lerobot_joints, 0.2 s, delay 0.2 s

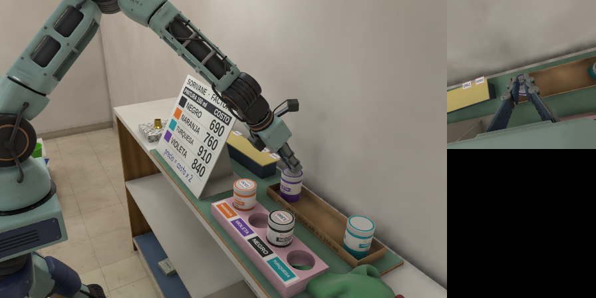R joints -11 39 -40 104 85 32 96, 662 -165 122, 60 -1 -80, -3 -100 -1, 13. Torso joints 363. Base. Camera 69 -786 597, 46 76 -46, 86 -51 1
{"j1.pos": -11.0, "j2.pos": 39.1, "j3.pos": -40.2, "j4.pos": 103.6, "j5.pos": 84.9, "j6.pos": 31.6, "j7.pos": 95.5, "grip.pos": 10, "t1.pos": 362.7, "forward.pos": 0.0, "left.pos": 0.0, "turn_left.pos": 0.0}

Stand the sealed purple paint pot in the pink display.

{"j1.pos": -10.5, "j2.pos": 39.7, "j3.pos": -39.6, "j4.pos": 103.5, "j5.pos": 86.0, "j6.pos": 31.4, "j7.pos": 94.5, "grip.pos": 10, "t1.pos": 362.7, "forward.pos": 0.0, "left.pos": 0.0, "turn_left.pos": 0.0}
